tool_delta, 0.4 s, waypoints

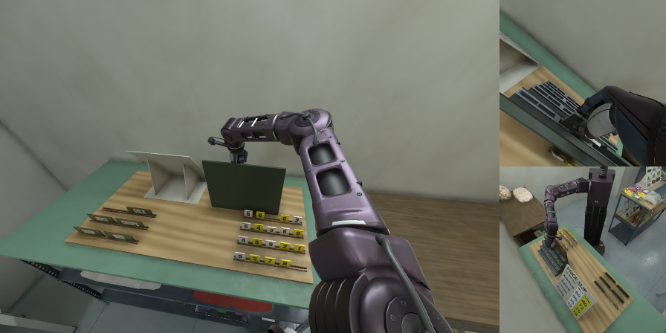R -61 444 539, -7 96 -29, 18 29 94, 0, tips 12 33 104, 20 45 105, 5 46 105, -9 36 47, -18 35 43. Base. Camera 683, 0 63 78, 100 0 0

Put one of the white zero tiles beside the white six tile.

R500503501500500500499t500506498i499496499m500495498r500500500l501499501 B500500500
